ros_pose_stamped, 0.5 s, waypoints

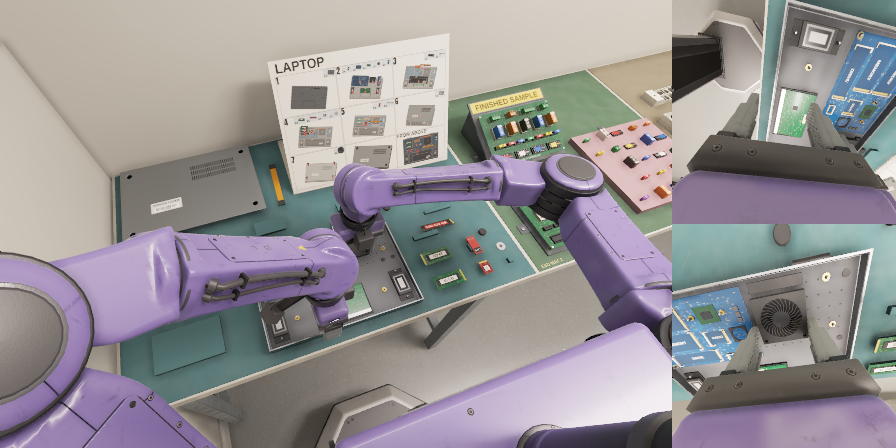R 457 1 33, 0 0 -100, 1 -100 0, 63. L 328 109 73, 0 0 -100, 100 1 0, 67. Base. Camera 123 174 712, 50 -19 -84, -33 -95 2
right_pose: {position: {x: 0.4573, y: 0.0014, z: 0.0328}, orientation: {x: 1.000, y: 0.003, z: -0.001, w: 0.001}}
right_gripper: {position: 0.0629}
left_pose: {position: {x: 0.3283, y: 0.1092, z: 0.0731}, orientation: {x: 0.705, y: 0.709, z: -0.001, w: 0.002}}
left_gripper: {position: 0.0668}
base: {forward: 0.0000, left: 0.0000, turn_left: 0.000}

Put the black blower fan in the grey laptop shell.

right_pose: {position: {x: 0.4570, y: 0.0018, z: 0.0108}, orientation: {x: 1.000, y: 0.003, z: 0.000, w: 0.000}}
right_gripper: {position: 0.0549}
left_pose: {position: {x: 0.3289, y: 0.1088, z: 0.0723}, orientation: {x: 0.705, y: 0.709, z: -0.001, w: 0.002}}
